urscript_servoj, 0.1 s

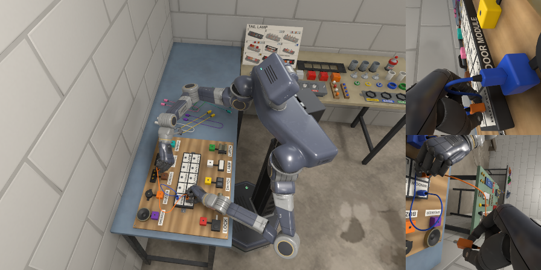R joints 39 74 -75 93 89 -55 -79, 555 -36 237, 66 18 -72, -33 94 -6, 2, tips 15 34 124, 16 57 125, 7 45 63, -10 43 56, -22 42 51. L joints 73 48 -117 109 52 -23 -70, 452 65 57, 74 -12 -66, 11 99 -7, 1, tips 15 -36 123, 23 -59 126, 6 -44 66, -10 -41 58, -22 -41 52. Torso joints 649. Base. Camera 535 610 1289, -18 -59 -79, -96 29 0
servoj([0.6881, 1.2866, -1.3053, 1.6277, 1.5487, -0.9671, -1.3775]) # right
rq_move(249) # right
set_thumb([0.015, 0.034, 0.124]) # right
set_index([0.016, 0.057, 0.125]) # right
set_middle([0.007, 0.045, 0.063]) # right
set_ring([-0.010, 0.043, 0.056]) # right
set_little([-0.022, 0.042, 0.051]) # right
servoj([1.2789, 0.8451, -2.0391, 1.8944, 0.9065, -0.4086, -1.2219]) # left
rq_move(253) # left
set_thumb([0.015, -0.036, 0.123]) # left
set_index([0.023, -0.059, 0.126]) # left
set_middle([0.006, -0.044, 0.066]) # left
set_ring([-0.010, -0.041, 0.058]) # left
set_little([-0.022, -0.041, 0.052]) # left
set_torso([0.649])
set_base([0.000, 0.000, 0.0000])

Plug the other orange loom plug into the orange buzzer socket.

servoj([0.6876, 1.2864, -1.3052, 1.6263, 1.5494, -0.9672, -1.3787]) # right
rq_move(255) # right
set_thumb([0.018, 0.052, 0.118]) # right
set_index([0.019, 0.040, 0.118]) # right
set_ring([-0.011, 0.043, 0.055]) # right
set_little([-0.022, 0.041, 0.051]) # right
servoj([1.2804, 0.8473, -2.0428, 1.8928, 0.9051, -0.4144, -1.2219]) # left
rq_move(219) # left
set_thumb([0.015, -0.026, 0.124]) # left
set_index([0.014, -0.068, 0.125]) # left
set_middle([0.006, -0.044, 0.072]) # left
set_ring([-0.010, -0.040, 0.066]) # left
set_little([-0.021, -0.040, 0.057]) # left
set_base([0.000, 0.000, 0.0006])
